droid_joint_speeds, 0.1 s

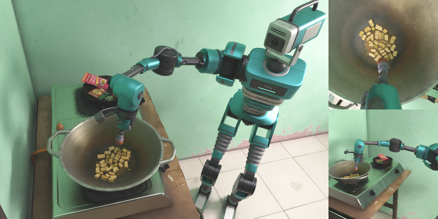R joints 130 49 -99 44 -88 85 10, 591 -411 985, 21 -8 -98, -27 -96 2, 0. Torso joints 385. Camera 1133 -103 1633, -74 -23 -63, -38 92 11

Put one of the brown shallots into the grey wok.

[-0.32, -0.40, 0.04, -0.57, 0.06, -0.25, -0.15, 1.00, 0.000]
